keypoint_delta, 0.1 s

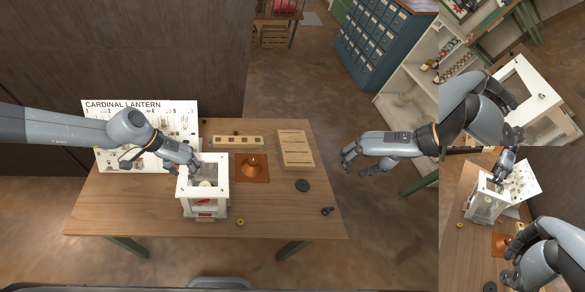R 336 432 255, 0 100 0, -86 1 52, 14, tips 17 31 123, 25 62 124, 6 62 124, -13 40 66. L -112 551 315, 2 100 -1, -100 2 2, 25, tips 17 -26 123, 25 -68 125, 6 -68 124, -14 -42 56. Base. Head 1 53. Camera 1600, 0 80 60, 100 0 0

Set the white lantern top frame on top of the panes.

R500500500504500498496500503t500500500i500500501m500500500r500500500 L500501500514499500485500501t504472490i499515495m500514494r500500501
